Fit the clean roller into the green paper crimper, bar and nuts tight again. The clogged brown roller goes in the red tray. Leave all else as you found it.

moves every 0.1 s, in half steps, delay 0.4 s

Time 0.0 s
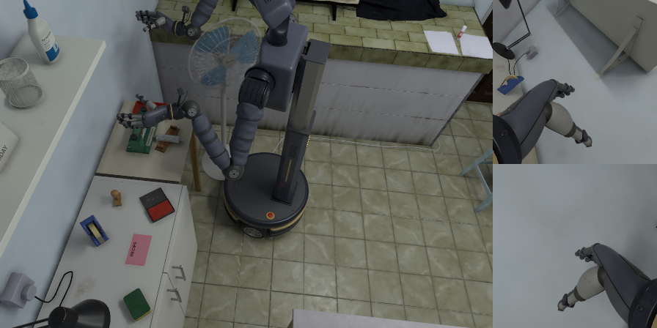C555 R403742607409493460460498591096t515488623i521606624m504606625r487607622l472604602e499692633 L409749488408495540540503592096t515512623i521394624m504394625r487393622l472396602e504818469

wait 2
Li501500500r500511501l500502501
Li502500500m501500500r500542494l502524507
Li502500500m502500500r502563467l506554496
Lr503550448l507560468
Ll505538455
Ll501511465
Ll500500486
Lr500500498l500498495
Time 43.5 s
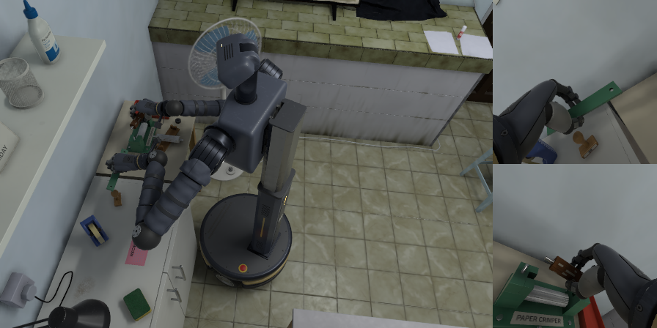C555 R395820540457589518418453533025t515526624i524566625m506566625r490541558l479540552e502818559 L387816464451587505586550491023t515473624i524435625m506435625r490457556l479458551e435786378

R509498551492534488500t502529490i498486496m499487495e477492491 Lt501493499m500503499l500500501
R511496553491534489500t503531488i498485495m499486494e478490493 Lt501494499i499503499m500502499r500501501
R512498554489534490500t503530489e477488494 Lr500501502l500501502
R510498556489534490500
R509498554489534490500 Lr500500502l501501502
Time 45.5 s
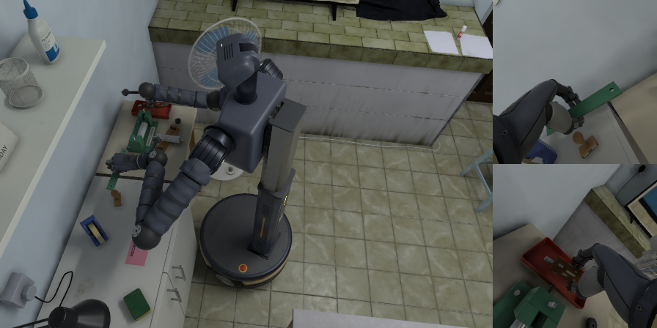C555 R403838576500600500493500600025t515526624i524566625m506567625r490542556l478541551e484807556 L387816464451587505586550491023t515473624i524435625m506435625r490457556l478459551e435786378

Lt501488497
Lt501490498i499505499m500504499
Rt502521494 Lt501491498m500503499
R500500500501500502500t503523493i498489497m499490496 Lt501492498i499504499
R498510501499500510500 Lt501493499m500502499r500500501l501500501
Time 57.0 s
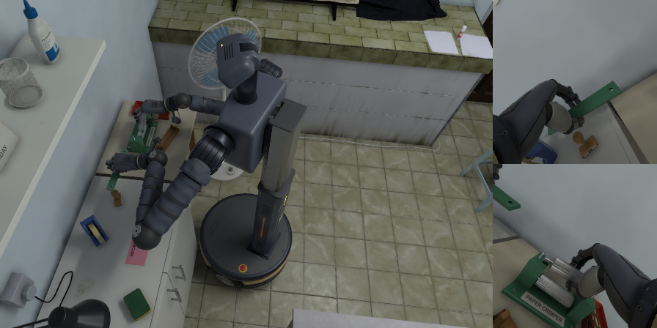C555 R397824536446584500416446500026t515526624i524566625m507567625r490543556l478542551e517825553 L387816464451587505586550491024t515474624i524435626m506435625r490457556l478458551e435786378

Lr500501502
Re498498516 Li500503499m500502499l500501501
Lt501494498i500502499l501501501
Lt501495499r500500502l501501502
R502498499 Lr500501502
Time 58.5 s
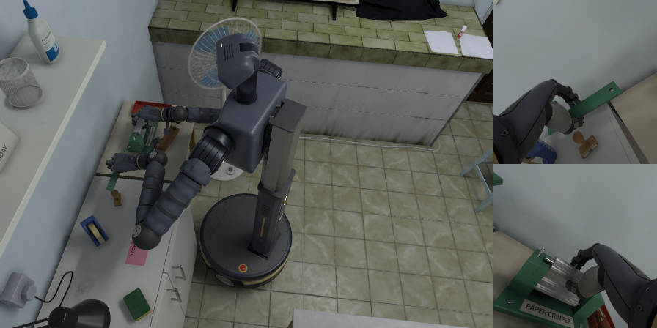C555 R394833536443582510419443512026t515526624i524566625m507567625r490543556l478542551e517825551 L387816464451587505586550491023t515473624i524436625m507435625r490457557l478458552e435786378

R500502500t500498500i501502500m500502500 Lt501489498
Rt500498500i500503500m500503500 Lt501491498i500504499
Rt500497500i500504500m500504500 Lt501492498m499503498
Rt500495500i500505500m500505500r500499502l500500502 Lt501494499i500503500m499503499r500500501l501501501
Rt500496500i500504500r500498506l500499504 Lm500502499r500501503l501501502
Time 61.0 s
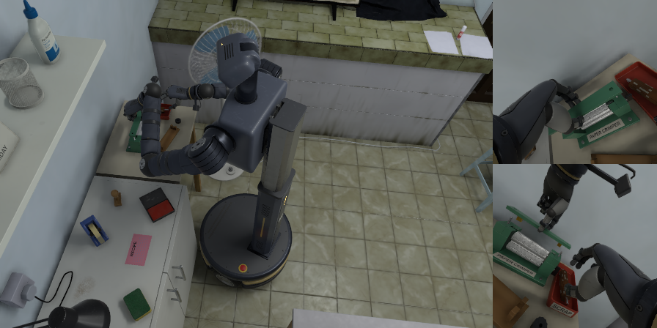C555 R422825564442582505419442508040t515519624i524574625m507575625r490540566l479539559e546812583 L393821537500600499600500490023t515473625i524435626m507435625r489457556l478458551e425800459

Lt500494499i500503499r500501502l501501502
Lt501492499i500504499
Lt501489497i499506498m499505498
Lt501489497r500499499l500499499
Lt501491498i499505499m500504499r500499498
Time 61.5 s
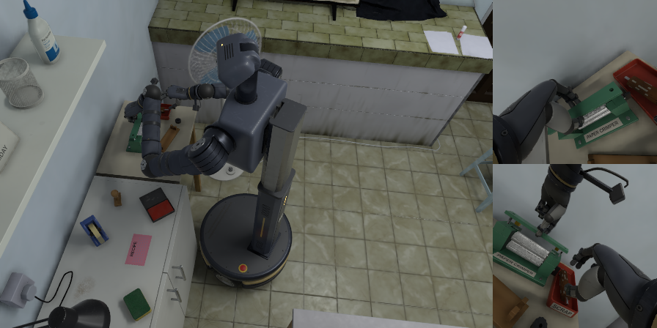C555 R422825564442582505419442508040t515519624i524574625m507575625r490540566l479539559e546812582 L393823537500600500600500490024t515474624i524435626m507434625r490458558l478459553e426801458

L500502500498498501500t501490498
L500508500498496504500t501486497i499507498m500506498l500500499
L500510500498496504500t501487497
L500512500t501490498i499506499m499505498
L500510500498498501500t501491498i500505499
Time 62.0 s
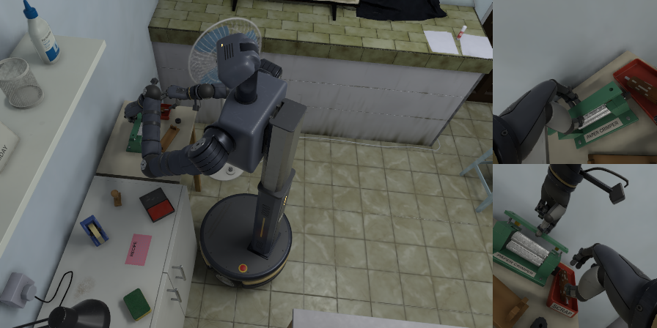C555 R422825564442582505419442508040t515519624i524574625m507575625r490540566l479539559e546812582 L393823536500600499600500491024t515473624i524435626m507434626r490457557l478458552e426801458

Lt501492499i500504499m500504499
Lt501494499m500503499r500500501l501500501
Lt501495499i499503499m500502499r500501502l501501502
Lt500495499i499502499r500501503
Lt500496499r500501503l501501503
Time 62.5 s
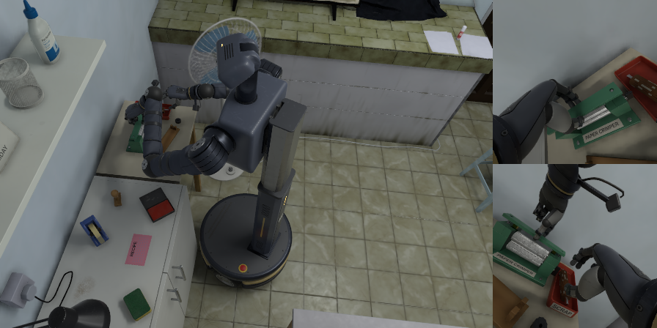C555 R422825564442582505419442508040t515519624i524574625m507575625r490540566l479539559e546812582 L393826537498600498600502493024t515474625i524435626m506435625r490457556l478458551e427801459

Lr500501503
Lt501493498i500503499
Lt501490498i500504499m500504499r500500499
L499502498t501487497i500506499m500505498r500499498l500499498
L499510498499502498500t501485496i499507498m500507497r500499497
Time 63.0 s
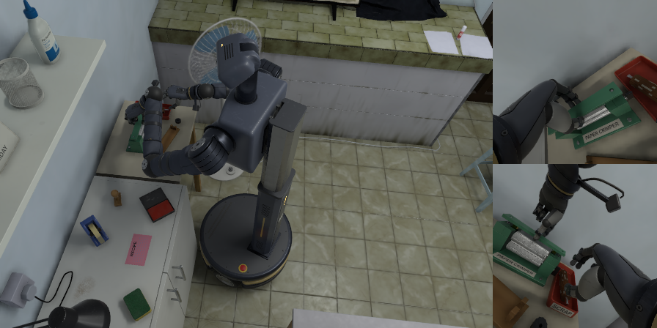C555 R422825564442582505419442508040t515519624i524574625m507575625r490540566l479539559e546812582 L393826536498600498600502493025t515474625i523435625m506434625r490459561l479460555e427801459

L500514500499502496500t501486496l500499498e497498495
L498514501t501488497i499506498m500506498r500499497l500499498
L498512501t501493498i500503499m500503499r500500499l500500499
L500508500499500498500t500499500i500500501m499500500r500500501l500500501
L500504500t500501500i500498500m500498500
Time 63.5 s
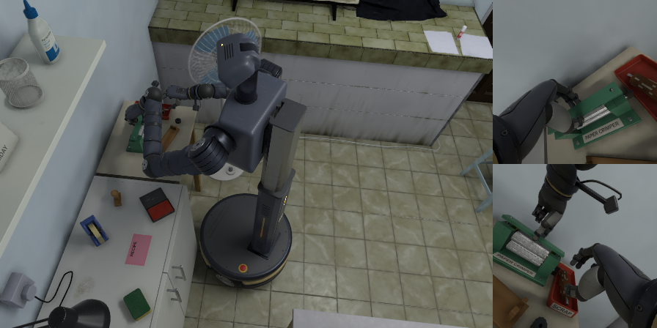C555 R422825564442582505419442508040t515519624i524574625m507575625r490540566l479539559e546812582 L393828536500600497600500492023t515473624i524435625m506435625r490458559l478459553e427801458

Lt500502500i500497500m500497500
Lt500503500i500496500m500496500
Lt500504500i500495500m500496500r500501502l500501501
Lt500503500m500497500r500502503l501502503
R502500499501500497500t500501500i500499500m500499500 L500496500t500501500m500498500r500502503l500501503
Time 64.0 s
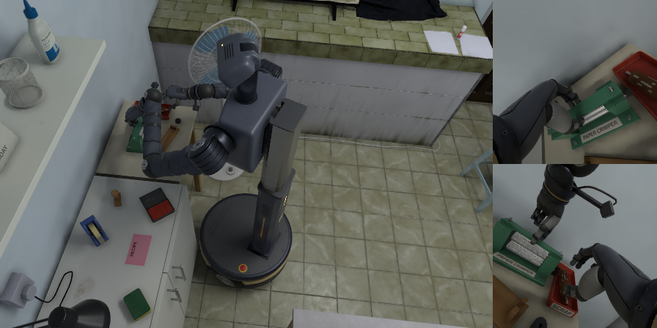C555 R422825564442582505419442508040t515519624i524574625m507575625r490540566l479539559e546812582 L393830536501600497600499492028t515476624i524433625m506432625r490458559l478459553e427802458

R506506498501498490500t501505500i500498500m500498500r500500499 L501482497r500502503
R511514498498496482500t500501500i500499500m500499500r500501500 L505464492500502500500t500501500i500498500m500498500r500500502l500500502
R513520498497494478500 L520458468500510500500r500500502
R515520497498494475500 L536462441501516502500r500500502
R516520495499492472500 L544476421503520501500r500500502l501500501
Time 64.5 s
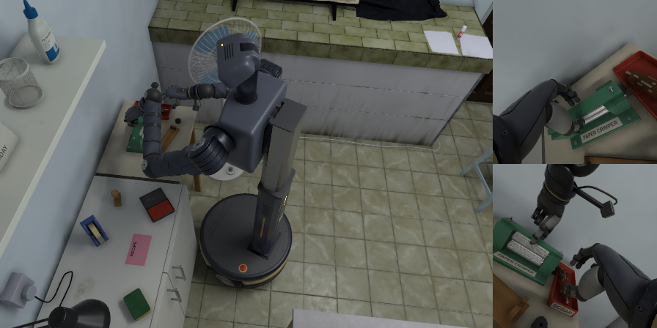C555 R423826564447584505416446507037t515521624i524573625m507573625r490540566l479539559e545811584 L393827536501600497600499492035t515478624i524428625m506428625r490461563l478460557e427801458

R516520495499492472500 L549488413502522499500e496518410
R517522496499494472500 L550504412499524498500r500499501l500500501
R515524497500494471500 L549520418499524498500l500501501
R514524496501492473500 L544544428502526499500
R514522496500492474500 L536566438502524499500
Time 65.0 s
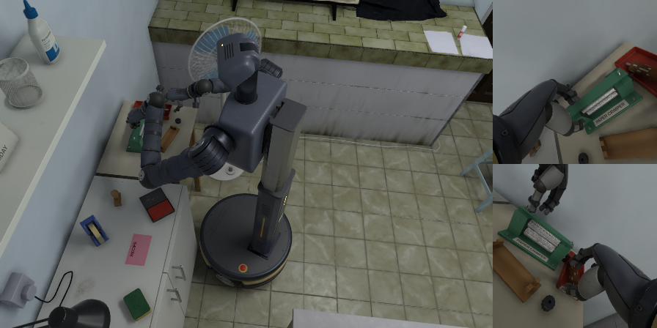C555 R427831563466594501406466503038t515520624i524573625m507573625r490541566l479539559e541804592 L402820521499600499597500478037t515479624i524427626m506427625r490460565l479460558e425804442

R514524496500494474500 L529578450502522499500
R514526496501494476500 L523578461502520499500
R511526498501496483500 L515562476499514498500e518496447
R504524499501498490500 L507542488499506498500e510496475
R500516500 L502524499e505500490
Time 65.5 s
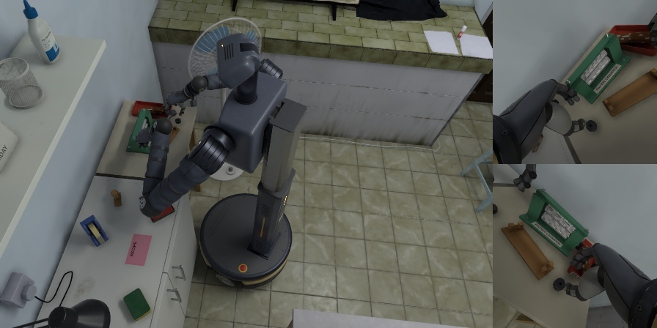C555 R432838562491600500400491497038t515520624i524573625m507573625r490541566l479539559e534801595 L413833502500600500590500456038t515479624i524427626m506427625r490460566l479461559e432809414

R500506500
L500500500
R500500500
L500500500
R500500500
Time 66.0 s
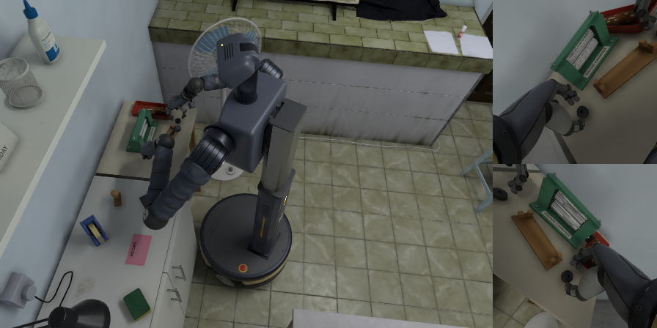C555 R434844562500600500400500494038t515520624i524573625m507573625r490541566l479539559e532801595 L415844499501600500587499450038t515479624i524427625m506427625r490460566l479461559e435808407

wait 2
R500512500 L500512500
R502524499t500503500i500496500m500496500 L500522500t500495500i500505500m500504500
R502526499t500504500 L500524500m500505500
R500522500i500495500m500496500 L500520500t500495500i500506500m500505500
Rt500504500i500495500m500496500 L502512499t500496500i500505500m500505500
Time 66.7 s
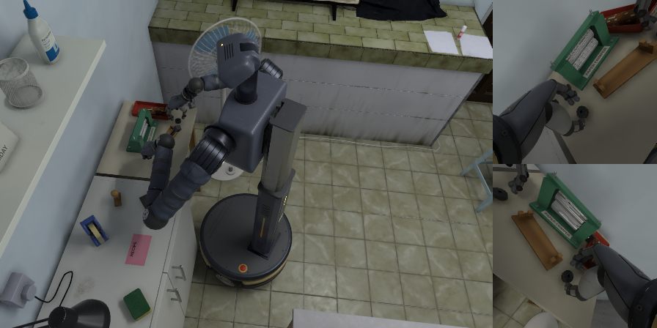C555 R434845562500600500400500494038t515520624i524573625m507573625r490541566l479539559e532801595 L415845499501600500587499450038t515479624i524427625m506427625r490460566l479461559e435808406

R500504500m500496500 Lt501491498i499505499m500504499r500500499l500500499
Rt500503500 L500500500t502479494i498510497m500509497r500500497l501500498
Rt501505499i499497499 Lt503473490i498513496m499511495l501500497
Rt502519495i498491498m499492497r500500498l500500498 Lt502477492i498512496m499510496r500500497
Rt503531489i498485495m499486494r500500497 L500500500t502479493i498513496r500500497l501500497
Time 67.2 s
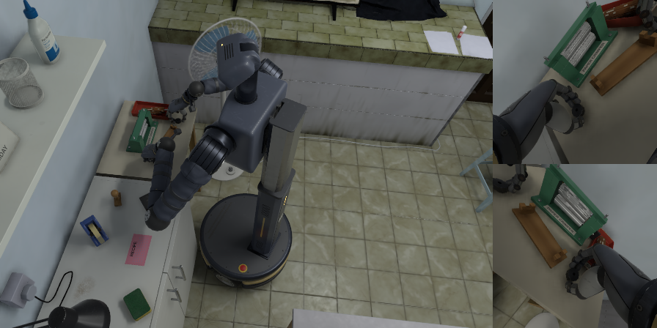C555 R434849561500600500400500494026t515525624i524566625m507567625r490541566l479539559e533803593 L415849499501600500587499450024t515473624i524434626m506434625r490460566l479461559e436809406

R500490500t503528489r500500497l501500497 L500492500t501482495i498512497m500509497r500500497
R498474501t502526491i498485495m500486495r500500497 L500476500t501484495i499511497m501508497r500500497l500500498
R491454501t501521493i498487496m500488495r500500497l501501498 L495458503501504502500t501486496i499509498m501506498r500500497l500500498
R482434498500498500500t501517495i498490497m500490497r500500497l500500498 L490444507500506500500t500488497i499507498m500505499l500499498
R472420497500496500500t501513497i499492498m499493498r500500497l500500498 L485432510500508500500t500490498i499506499m500504499r500499498l500499498
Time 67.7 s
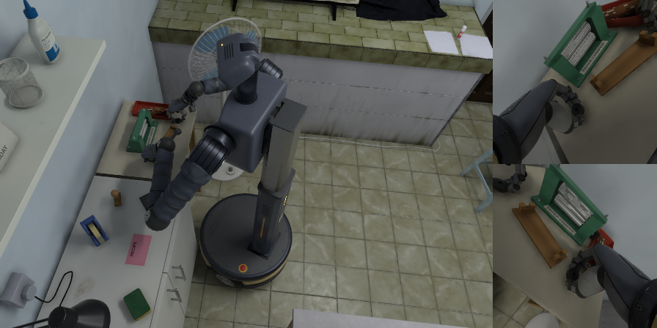C555 R434849561500600500400500494021t515529624i524564625m506565625r490541563l479539557e533803594 L415849499501600500587499450021t515471624i523434625m505435625r490460561l480461555e436809406

R465414497500496500500t501509498i499494499m499495499l500500498 L482424512500510500500t500492498i499505499m500503499
R453418495499496498500t500506498i499496499m500496498r500501497l500501498 L475424516500512500500t500493498r499499499l500499499e458470523
R438430493499496498500t500505499i499497499m500497499l500501498 L468430524500512500500t500494499i499504499m500502499r499499499
R424448493500496500500t500504499i499498499m500498499l500501499 L455442529499512498500t500495499i500503499r499498500l500499500
R412470490500496500500t500506499r500501501l500500501 L445458536499514498500t501494499i500504499
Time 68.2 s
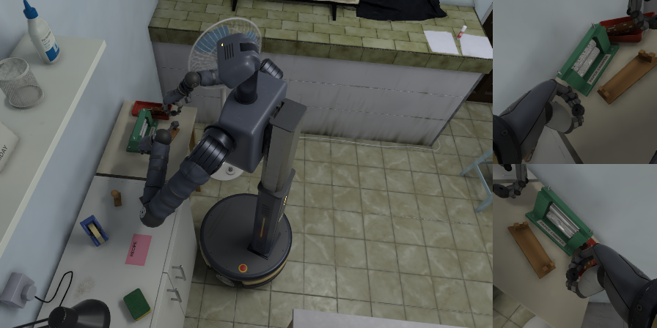C555 R427828561500600500400500492022t515527624i524564625m506565625r490540559l479540553e524798596 L412830501500600500583500444023t515472624i524434626m506434625r491459558l479460552e430805409

R408488491500496500500t501508498i500497499m500497499r499501501l500500501 L440476539500512500500t501493498
R408496491501496502500t501510498i500495499m500496499r499501500l500501500 L441490541503510501500t501492498i499505499m500503499
R428502492t501511497m500495498r500501498l500501499 L453502533503508501500r500500499
R459510496501498502500t501511497i499494498m500494498r500501498 L470510520500506500500t501490498i499506499m500504499
R483512499l500500499 L485510510i499506498l500499499
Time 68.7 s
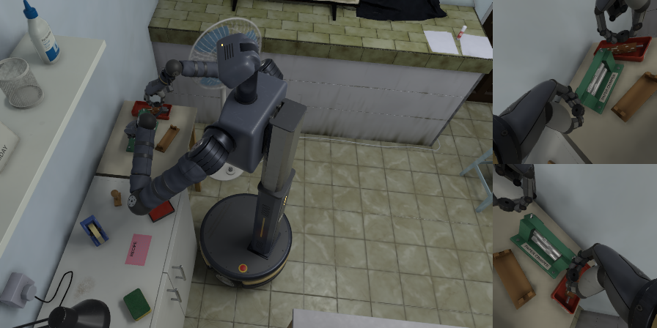C555 R407819559501600499401501488023t515527624i524564625m506565625r490542558l478541553e501794591 L399819510501600499577499436023t514473624i524434626m506434625r490458557l478459552e420798418

R493506500t501509498i499495499m500495498 Lr500499499
Rt501511498i499495499 Lt501491498
Rt501512497i499494499m500494498 L500500500t501492498i499505499m500503499
Rm500495498
Rt500510498i499495499
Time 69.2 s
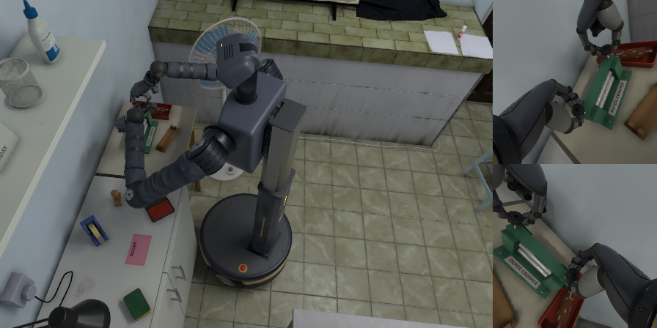C555 R396820558500600500401500487022t515527624i524564625m506565625r490543556l478542551e493793587 L392820515501600500574499432023t514472624i524434625m506434625r490457556l478458551e418797422

Rt500508498i499496499m500496499
Rt500506499m500497499
Rt501505499i499497499l501500500
R500504500497500499500t501504499i499498499m500498499r500499501l501499501 L499504498502500499500t501493498i499505499
R501510502493500500500r500499502l501499502 L499508498503500498500
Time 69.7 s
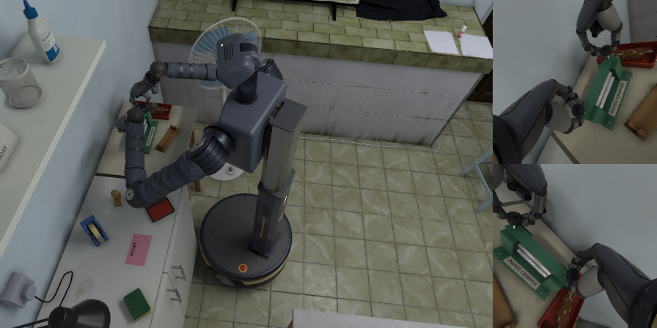C555 R396820558500600500401500487023t514527624i524564626m506565625r490543556l478542551e493793587 L392820515501600500574499432023t515472624i524434626m506434625r490457556l478458551e419797422

R501512502t500505499r500499503 L499512498503500498500
R501512502t500508498i500496499m500497499r500500501e505500504 L500512500t501490498
R500514500t501513497i499494498m500494498r500501499l500500499 L500512500t501489497i499506498m500504498
R500516500i499493498r500501498 L500514500t501488497i499507498m500505498
R502516499500524500500t500506499i499497499m500497499r500500499 L500514500500524500500t501494499i499503499m500502499
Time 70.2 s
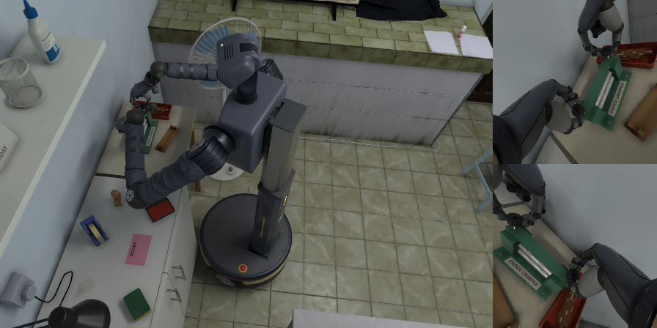C555 R396822558500600497401500487024t515526624i523564625m506565625r490542559l479541553e494794586 L391822515502600502574500432023t515472624i524434626m506434625r490457556l478458551e419798421

R502508499500566500500t500499500i500501500m500501500r500499501l500500501 L502508499500566500500t500501500i500500501m500500501
R502502499500572500500t500498500i500502500m500502500 L500500500500570500500t500502500i500498500m500498500
R500502500500540500500t500496500i500503500m500503500 L500502500502538499500t500503500i500497500m500497500
Lm500497500
Rm500501500 L501500502500502500500
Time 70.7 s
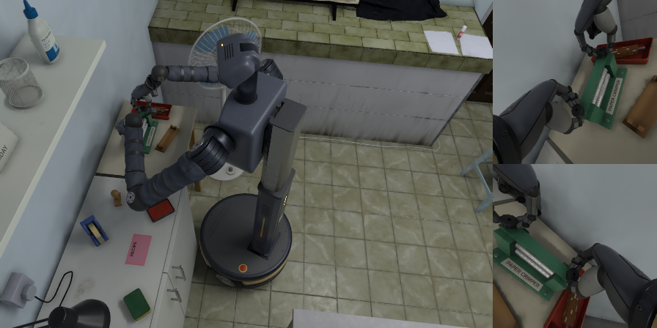C555 R396825558499600497400500509024t515527624i524565625m506566625r490542558l478541552e494796584 L392825515502600501556499417024t515473624i524433626m506434625r490457556l478458551e419796418

Rt501500500i500502500m500501500r500500502l500500502 Li500499500r500502503l501502502
Ri500502500r500498503l500500503 Lr500501503l500501503
Rr500498503 Lt500501500r500502507l501502506
Rr500499503 Lr500501505l500501504
Rl500500502 Lr500500503
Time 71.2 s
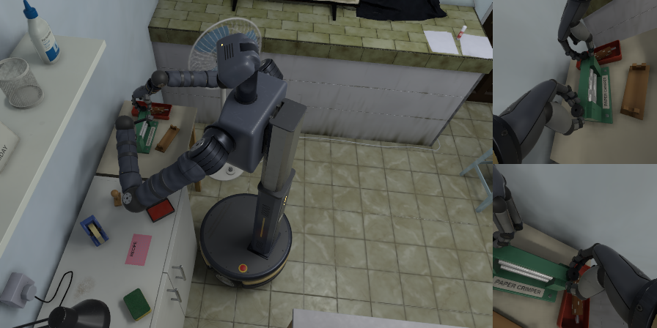C555 R396825558499600497404500527031t515523624i524569625m506569625r490541560l478541554e493798582 L392825515502600501541500409030t515475624i524430626m506431625r490458558l478459552e418794417

R493500497502500499500r500500502 L496498505r500500502l500500502
R477498494506500498500r500500502 L484500513498500504500r500500502
R468498492506500498500r500500502l501498502 L476500518
R469500489 L472500519499500503500r500500501l501500501
R469502496t501508499l501499501 L475502521t499493499r500501501
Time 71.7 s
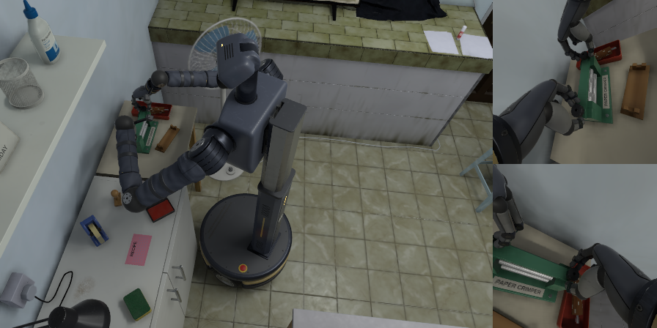C555 R396825558499600497404500527031t515524624i524570625m506570625r490540564l478541557e492798582 L391825515502600501541500409031t515476624i524430626m506431625r490459563l478460557e418794417

R469502508t500509499 L484502527t500489499
R478500521t499509499 L499502532t503488499
R489500534t497508499 L515500533t505489499
R502500537t495505500 L526500526
R515500533t494501500 L535500513t507497500
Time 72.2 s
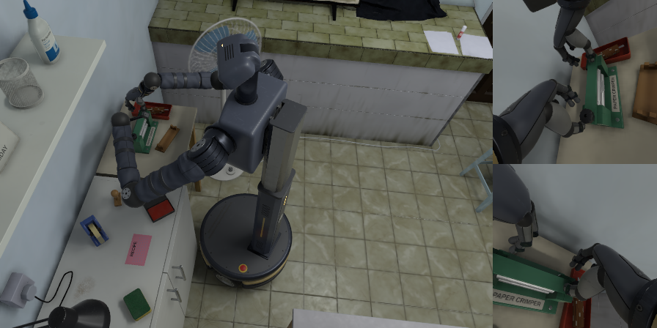C555 R387825556500600500404500526033t518522624i524570625m506570625r490540565l479539559e485795577 L385825520500600500541500409034t510480624i524430626m506431625r490460566l479460559e416793423

R524502522t494496501 L534500497t506502501e502502489
R530504509t495493501 L528502484t504505502
R529504493t497490501 L514502474t502507502
R526502481t500489502 L502502470t499508502
R515502471t503489502 L489502472t496509501
